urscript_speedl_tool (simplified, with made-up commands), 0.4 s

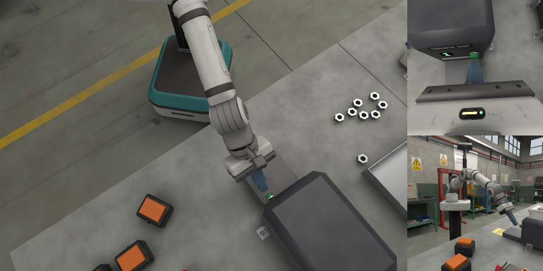R 73 739 150, 34 79 -51, -84 1 -55, 0. Camera 1698, -9 93 37, 100 10 0

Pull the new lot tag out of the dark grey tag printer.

speedl(in_tool([-0.006, -0.014, 0.000, 0.00, 0.00, 0.00]), a=5)
rq_move(254)
